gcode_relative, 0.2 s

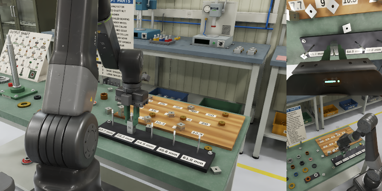R 428 62 52, 0 0 -100, 0 -100 0, 24. Base. Camera -254 -365 468, 81 45 -37, 50 -87 2

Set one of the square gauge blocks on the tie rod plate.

G91 G1 X-0.3 Y0.3 Z0.0 A0.0 B0.0 C0.0 S38.8
